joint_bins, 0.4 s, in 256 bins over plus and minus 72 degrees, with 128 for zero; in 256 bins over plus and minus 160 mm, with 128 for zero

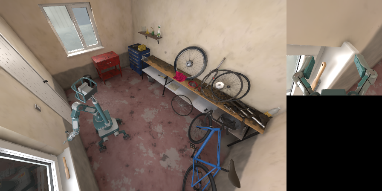R joints -36 19 133 -138 36 40, 477 234 937, 85 13 -51, -37 -55 -75, 70. Base. Camera -218 1062 2279, -33 -59 -74, -88 48 0

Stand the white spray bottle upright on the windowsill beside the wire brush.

143 112 129 174 107 55 255 128 128 128
